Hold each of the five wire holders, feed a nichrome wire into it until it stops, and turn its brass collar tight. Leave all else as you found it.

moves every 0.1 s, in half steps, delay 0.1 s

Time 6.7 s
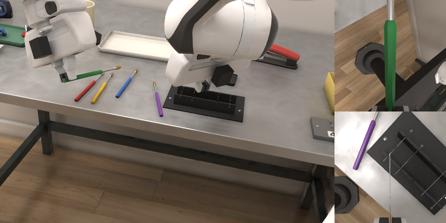C534 R530606435488597520583499555003e550503323 L461599422534582454566445450008e384495361

R495492485499464502500 L523492440484526480500
R495494485500464500500 L523494440484526480500
R494492484500466500500 L523494440483526478500
R494492484499466502500 L523492440483528478500
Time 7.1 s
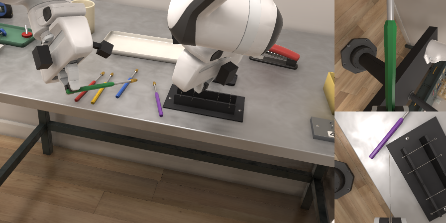C534 R529604432482597515564499577003e553501321 L466597408535571439545430445008e384495362

R495492485497464501500 L520492448484526480500
R494494484500464500500 L517494459485522483500
R493494486500464500500 L509496473490516487500
R495492485498464499500 L504498486496508494500
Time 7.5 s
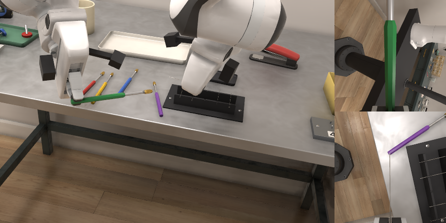C534 R528602429479597510540499592003e555501319 L470596398531559425524419446008e385497365

R495490485500466500500 L502500496
R494492484499466502500
R494494484499464502500
R495492485500464500500
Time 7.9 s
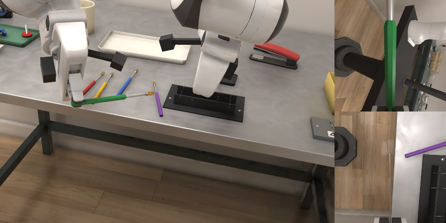C534 R526600425477597503512500599003e556500318 L471595397531558424522418447008e385497365

R495492485498464499500
R493492486498464499500
R494494484500466500500
R492494483499466502500
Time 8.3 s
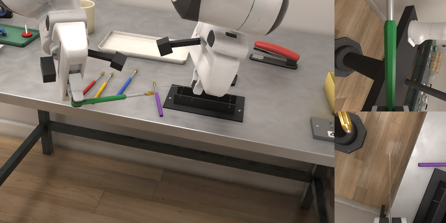C534 R525599422477597496483500599003e557500317 L471595397531558424522418447008e385497365

R487494484499470502500
R486496487500478500500
R488498493500488500500
R493500497498496499500
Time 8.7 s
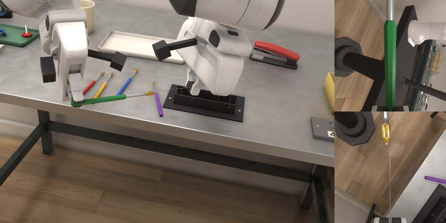C534 R522597419478597492463499593003e557499316 L471595397531558424522418447008e385497365

hold
R498500499
hold
hold
hold
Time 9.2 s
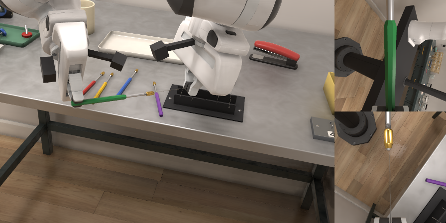C534 R522598418478597491463500593003e557499316 L471595397531558424522418447008e385497365

R499500497
R498502495499502502500
hold
hold
hold
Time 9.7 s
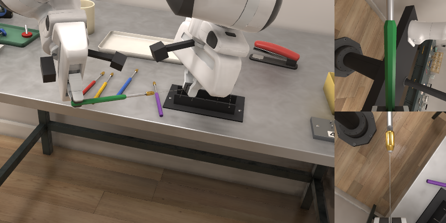C534 R521598418478597491463500593003e557499316 L471595397531558424522418447008e385497365

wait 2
R498500499
R496500498
R494500498
hold
R496500498
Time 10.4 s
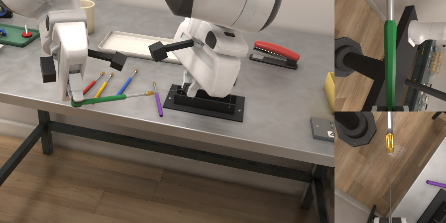C534 R521598417478597491463500593003e557499316 L471595397531558424522418447008e385497365

R496500498
hold
hold
hold
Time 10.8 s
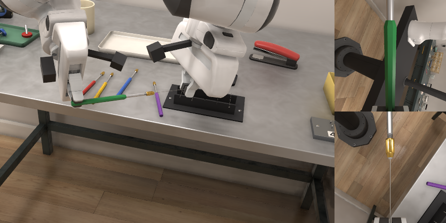C534 R520598417478597491463500593003e557499316 L471595397531558424522418447008e385497365

R496500498
R494500498
R492500499
R492500499
R493500497
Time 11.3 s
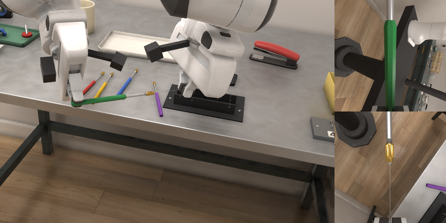C534 R519598417478597491463500593003e556498316 L471595397531558424522418447008e385497365

R494500498
R496500498
R496500498
R496500498500500500497
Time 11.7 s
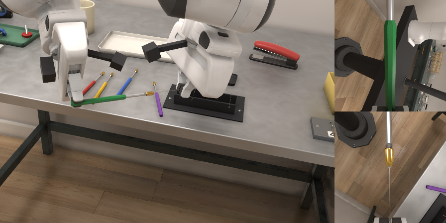C534 R518598416478597491464500593004e556498315 L471595397531558424522418447008e385497365

hold
hold
R498500499500500500505
R498500499500500500510
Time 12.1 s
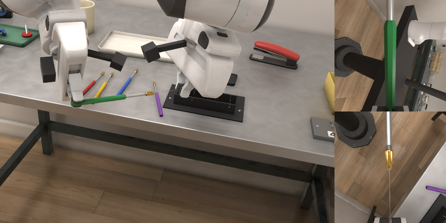C534 R518598416478597491464500593002e556498315 L471595397531558424522418447008e385497365

R500500500500500500504
hold
hold
R500500500
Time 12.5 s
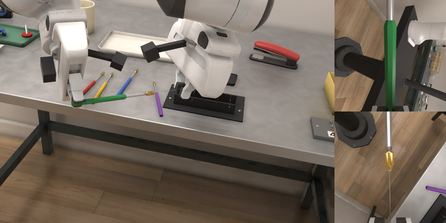C534 R517598416478597491464500593013e556498315 L471595397531558424522418447008e385497365

hold
R500500500500500500513
hold
hold
hold
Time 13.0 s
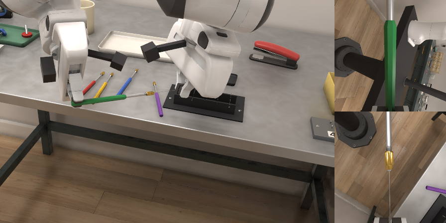C534 R517598416478597491464500593005e556498315 L471595397531558424522418447008e385497365

hold
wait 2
R496500498505500504500
R490500498511498509500
R481500494520498515500
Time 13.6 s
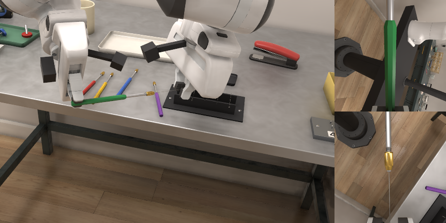C534 R517598416476597492464498593016e556498315 L471595397531558424522418447008e385497365

R473500493526496520500
R469498491530496521500
R467500490529498523500
R466500488529498523500
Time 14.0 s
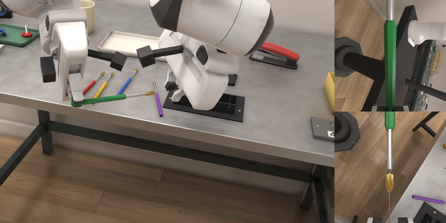C534 R511598415463593510463476590016e557495310 L471595397531558424522418447008e385497365

R466500488529496523500
R467500490529496523500
R469500491529496523500
R474500494525498519500
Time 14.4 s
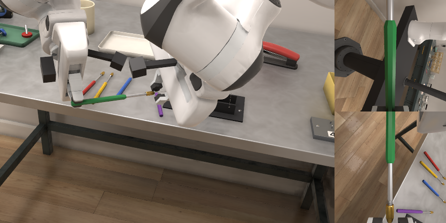C534 R504597412448580529467450580016e566497309 L471595397531558424522418447008e385497365

R484498496518498514500
R490500498509498508500
hold
R496500500499500502500
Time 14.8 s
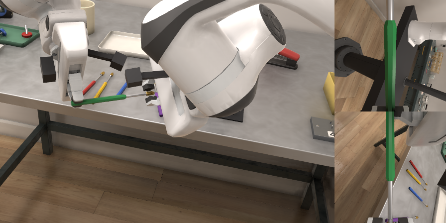C534 R501597411439569539472435571016e579505311 L471595397531558424522418447008e385497365

R498500499499500502484
R500500500
hold
hold
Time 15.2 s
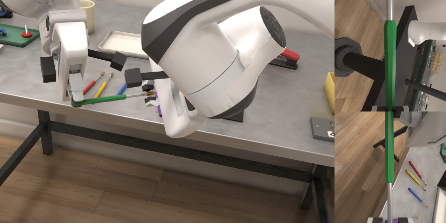C534 R500597411439569539472435571016e579506311 L471595397531558424522418447008e385497365

hold
hold
R501502498485500494500 L500500500515500506500
R501502498472500488500 L500500500531500513500
R499498497469500487500 L498498499538500514500
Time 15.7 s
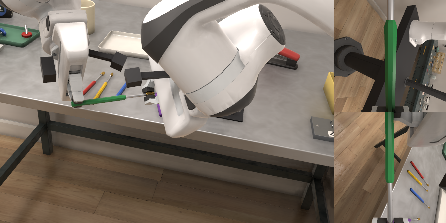C534 R500598411439570537472437572007e576504311 L471596397530559425523419446008e386496364

R503500499469500487500 L501500503538502514500
R501500498471500488500 L501502503535502515500
R502500496471500486500 L500500500535502515500
R501500498471500488500 L500500500535502515500
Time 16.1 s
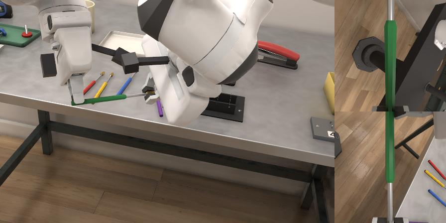C534 R500598410447583516466462586007e563497310 L471596397522582447531443424008e386491353

R499500497471500488500 L500500500538502514500
R501500498471500488500 L500500500538502514500
R501500498471500488500 L500500500535500515500
R501502498471500488500 L500500500535500515500
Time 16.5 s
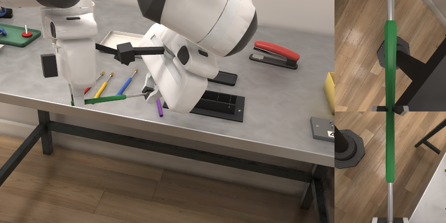C534 R501598410456589494463487592007e557497313 L470596397512595472536470412008e386488343

R499502497471500488500 L500502500535502515500
R501500498471500488500 L499500502536502513500
R501500498469500487500 L499500502536502513500
R502500496469500487500 L500500500535502515500
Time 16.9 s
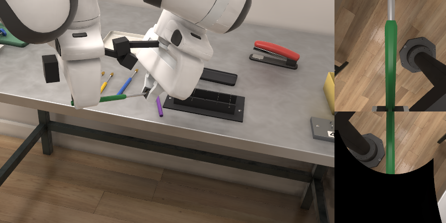C534 R501598409465590473463513592007e556502320 L470596398501600499537499407008e385486338

R499502497470500489500 L500500500535500515500
R499500497470500489500 L500500500534500512500
R501500498471500488500 L501500503534502512500
R499500497469500487500 L499500502536502513500
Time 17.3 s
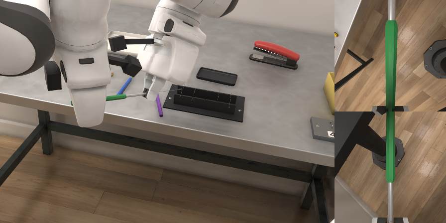C534 R501597409473583452466539586007e554510329 L470596398490596526536528411008e386486336

R499500497468500489500 L499500502535502515500
R499502497468500489500 L500500500533502514500
R499500497470500489500 L500500500533502514500
R499500497470500489500 L500500500536502513500
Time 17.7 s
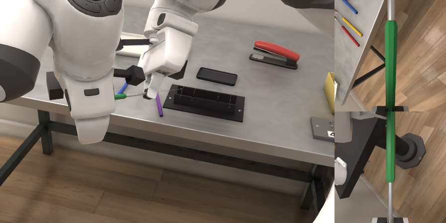C534 R502597408481572433471561574007e550521339 L470596398480583551531555422008e388487336

R499500497470500489510 L500498500532502511500
R499502497481500494509 L500498500518502508500
R498502499
hold
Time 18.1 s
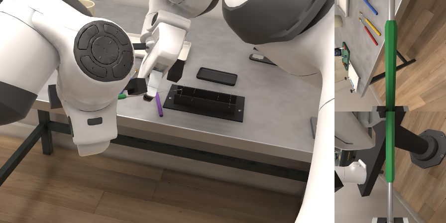C534 R502597408486559420476576560013e545533345 L470596398473568568524573436008e392488338

R497502501501500503500 L500502500498500499500
R500502500515500506500 L500502500485498494500
R501500503528500512500 L501502498472498488500
R499498502533500514500 L498500499467500486500
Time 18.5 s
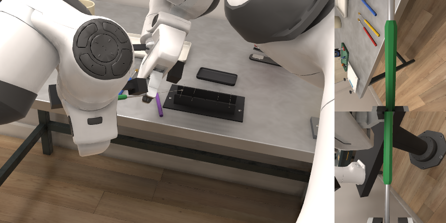C534 R501597408485560421475575561016e546530344 L470596398474570567525572435008e391488338

R498502504536500513500 L500502500465500485500
R501500503538502514500 L500500500465500485500
R498500504537502516500 L500498500465500485500
R500502504535502515500 L500500500465498485500
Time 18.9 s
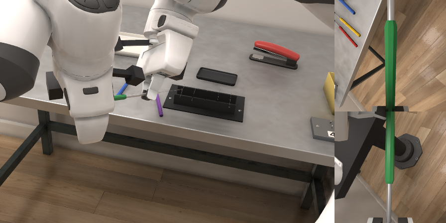C534 R501597408478577441468552579016e552516335 L470596398483588544532547418008e387486336

R498500504536502513500 L500502500467498486500
R501498503536502513500 L501500498467500486500
R501500503535500515500 L501500498467500486500
R500502504535500515500 L500500500466498488500
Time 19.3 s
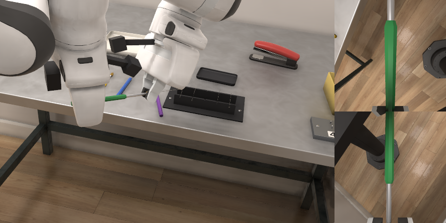C534 R501598409469587463464526590016e555505324 L470596397493598519536520409008e386486336

R498500504536502513500 L500500500466498488500
R499498502536502513500 L501500498467500486500
R499500502535500515500 L501500498467500486500
R500500504535500515500 L500500500464498487500
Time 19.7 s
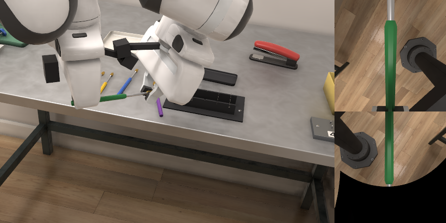C534 R500598409461591484463501593016e556498315 L471596397502600496537496407008e386486339

R498500504533502514500 L500500500464498487500
R499500502533502514500 L500500500466500488500
R499500502533500514500 L500500500466500488500
R501500503533500514500 L500500500464500487500
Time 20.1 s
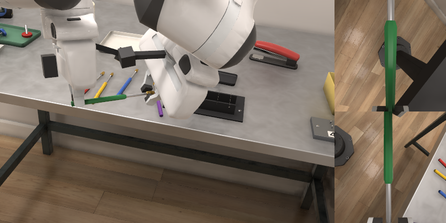C534 R500598410451587508465472589016e559495310 L471596397513595470535467412008e386488345

R498500504533500514500 L500500500465498485500
R498500504533502514500 L500500500467498486500
R498500504531500513500 L498500499468500489500
R499500502518500508500 L500500500479500493500
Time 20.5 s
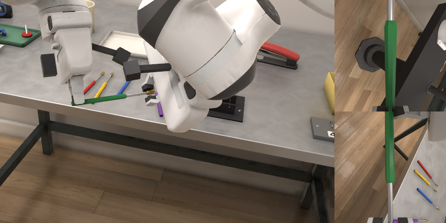C534 R500597411442574532470443576016e571500310 L471595397523580444530440426008e386491353

hold
hold
R500502500499500502484
R500500500
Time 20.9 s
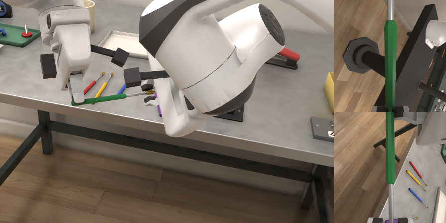C534 R500597411439569538472436571016e577505311 L471595397526573437528432432008e386493357

hold
hold
hold
hold
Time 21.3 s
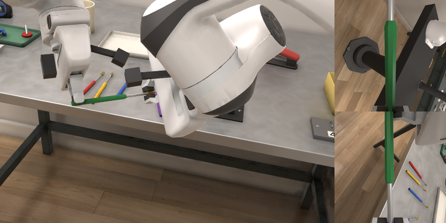C534 R500597411439569538472436571007e578505311 L471595397526574437528432432008e386493357

R500502500498500499500 L498500499502500501500
R500502500487500495500 L500500500515500506500
R501502498474500489500 L499500502529500512500
R501498498469500487500 L498498499536502513500
R501500498469500487500 L500500500536502513500
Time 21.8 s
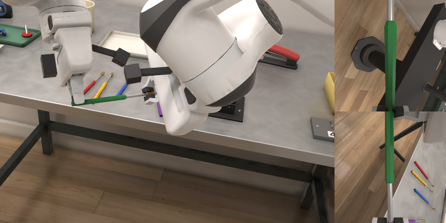C534 R500598411441575530470445578007e571500310 L471596397522581446531442425008e386491353

R503500499471500486500 L499500502535502515500
R501500498471500486500 L500500500537502516500
R501500498471500486500 L500500500537502516500
R503500497471502488500 L500500500535502515500
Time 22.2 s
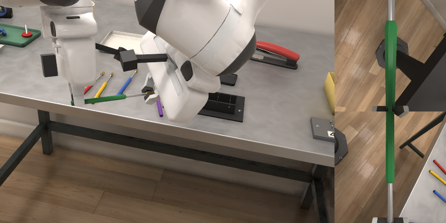C534 R500598410449586510465469588007e559495310 L470596397512595471536468412008e386488344

R501500498471502488500 L500500500536502513500
R501500498471500488500 L499502502536502513500
R501500498471500488500 L499500502535502515500
R501500498470500489500 L500500500535500515500
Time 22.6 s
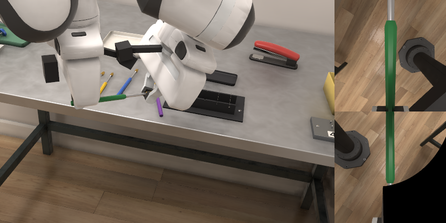C534 R501598410458590489463494593007e555497314 L470596397502600498537498407008e385486338

R501500498470500489500 L500500500535500515500
R501500498471500488500 L499500502535502515500
R501500498471500488500 L499500502534502512500
R499500497468500489500 L499500502534502512500
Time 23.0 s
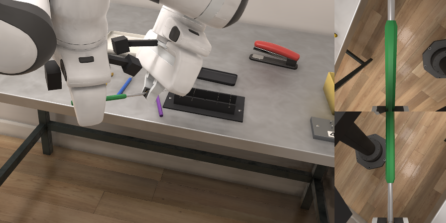C534 R501598409466589470463517592007e555503322 L470595398491597522537524410008e386486336

R500502496468500489500 L500500500533502514500
R501502498470500489500 L500500500533502514500
R499500497470500489500 L500500500535502515500
R501500498468500489500 L499500502536502513500
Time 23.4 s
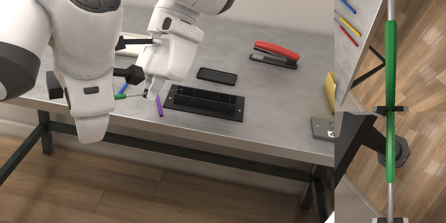C534 R501597408475581447467544583007e553512331 L470596398480584550531554422008e388487336

R501500498468500489500 L500500500536502513500
R499500497468500489500 L500500500535500515500
R499500497468500489500 L500498500535500515500
R499500497470500489510 L500498500532502511500
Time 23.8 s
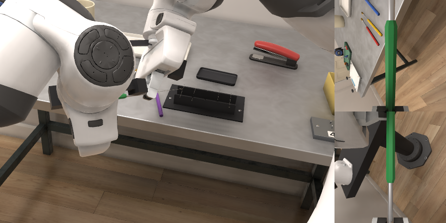C534 R502597408483568429473566570007e548524341 L470596398472565571524576440008e393489338

R499500497481498494509 L501498498521502507500
hold
hold
hold
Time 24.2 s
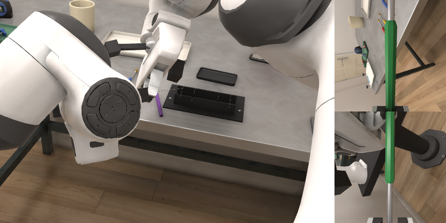C534 R502597408486558420476577560017e544533345 L470595398469551580519586453008e397490340

hold
hold
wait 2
R500496504 L500500500492500499500
R502490512 L500502500483500495500
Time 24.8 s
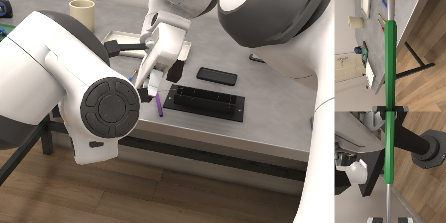C534 R501597408486558420476577559016e544533346 L470595398469551580519586453008e397490340

R503478519 L499500502476500490500
R503470523502496501500 L500500500469500487500
R503468519509488504500 L500500500465498485500
R502470512516480509500 L498502499465498485500
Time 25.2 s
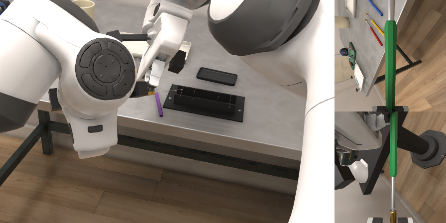C534 R502592411487559420475576560016e541537347 L470595398473566570524575438008e392488338

R502472505519476512500 L498502499467498486500
R501478503521474513500 L498502506469496487500
R501484503521472511500 L493506521476488485500
R504492506521474511500 L484508537483478484500
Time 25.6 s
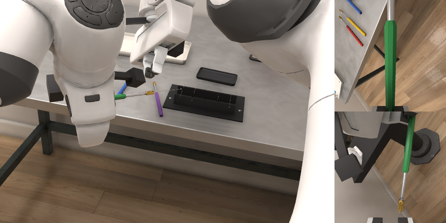C534 R503586413495568427457564564016e541530344 L470596398480584550532554422008e388487336

R511504520522474514500 L477514553487470486500
R524516536522474514500 L474516563490468487500
R531528554521474511500 L471520568493468486500
R536534565521474511500 L471518568493466486500
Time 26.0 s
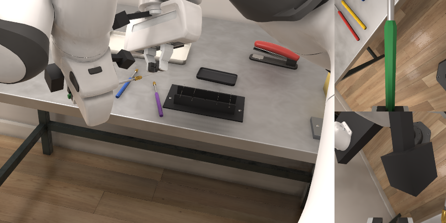C534 R505586416501578438440550563016e543525341 L466598407481591537551542425008e388488342

R539536571523474512500 L471518568492468488500
R541538572523474512500 L470518570493468486500
R539536573523474512500 L471516568493468486500
R539538573523474512500 L471518568492468488500
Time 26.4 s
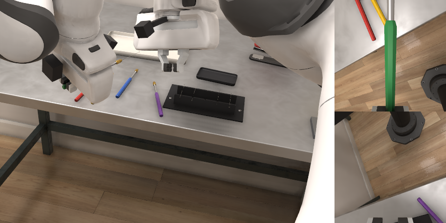C534 R513594431504588452424534555016e544531345 L460602423482595527572531438008e388491351

R541538572523474512500 L473518569493466486500
R542538574523474512500 L473518569493466486500
R541538574521474511500 L471520568493468486500
R538540570521474511500 L473524569493468486500e490528550
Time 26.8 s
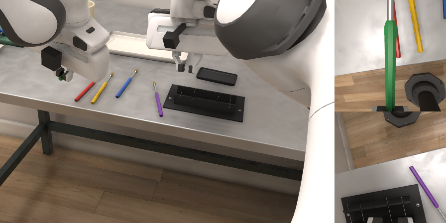C534 R522601447503595468411517542016e544540348 L454606438487598516589519458008e388495361

R531550561521476511500 L473534569493468486500
R524556547518480510500 L474544567491468485500
R514548528513488505500 L476550557492470488500
R503534512506496502500 L481552544494474489500
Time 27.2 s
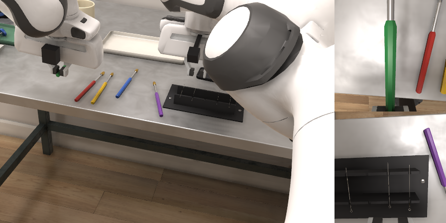C534 R530613462498599485403502523016e543553351 L447614456495600506599506485008e386503372

R503516503 L493548523499484493500
L496540509499494497500
R500500500 L500528500500498500500
L500516500502500501514
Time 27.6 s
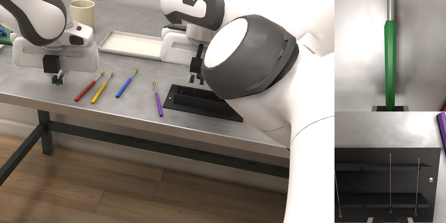C534 R531617463497599487402500521016e543556351 L444625462500600502600500498008e386510380

L503508499
hold
hold
hold
